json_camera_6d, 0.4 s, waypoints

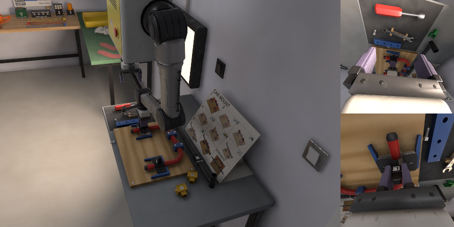R -148 49 1477, -6 81 58, -35 -57 75, 22. L -227 -194 1566, -1 88 47, 94 -16 32, 94. Base. Camera 993, 6 -81 -58
{"right": {"position": [-0.148, 0.049, 1.477], "rotation": [-0.936, 0.158, -0.314, -0.347, -0.565, 0.748], "gripper": 0.022}, "left": {"position": [-0.227, -0.194, 1.566], "rotation": [-0.354, -0.448, 0.821, 0.935, -0.158, 0.317], "gripper": 0.094}, "base": [0.000, 0.000, 0.000]}

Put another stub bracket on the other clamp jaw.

{"right": {"position": [-0.147, 0.060, 1.485], "rotation": [-0.936, 0.156, -0.316, -0.346, -0.566, 0.748], "gripper": 0.000}, "left": {"position": [-0.227, -0.195, 1.566], "rotation": [-0.354, -0.448, 0.821, 0.935, -0.158, 0.317], "gripper": 0.094}, "base": [0.000, 0.000, 0.000]}
